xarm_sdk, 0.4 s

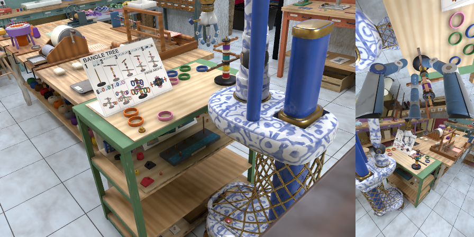R 385 -69 1126, 1 0 -100, 72 -69 1, 36, tips 0 -26 146, 23 13 146, -22 13 146. Base. Camera -629 960 1560, 67 -53 -51, -65 -76 -7
arm.set_servo_cartesian([385.3, -68.9, 1125.7, 179.6, -0.1, 46.1])
arm.set_gripper_position(216)
arm.move_thumb(0.0, -26.3, 146.2)
arm.move_index(22.8, 13.2, 146.0)
arm.move_middle(-22.1, 12.6, 146.3)
base.move(0.0, 0.0, 0.0)

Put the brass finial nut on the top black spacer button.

arm.set_servo_cartesian([370.1, 28.5, 1100.6, 180.1, -0.1, 53.3])
arm.set_gripper_position(200)
arm.move_thumb(0.0, -24.8, 146.8)
arm.move_index(22.0, 12.7, 146.6)
arm.move_middle(-21.4, 12.3, 146.5)
base.move(0.0, 0.1, 0.0)
